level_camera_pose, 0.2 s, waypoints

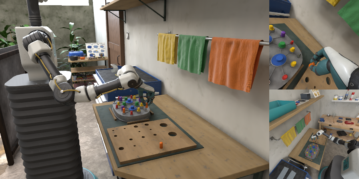R 57 413 1027, 6 100 3, 85 -7 52, 6, tips 15 36 124, 23 57 125, 6 57 125, -10 43 56, -22 42 51. Base. Camera 535, -1 31 95, 100 2 0
R514603507506600503585493552006t500500500i500500500m500500500r500500500l500500500 B500500500

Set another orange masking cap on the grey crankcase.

R514602518506600504584493555000t500508498i499496499m500496498
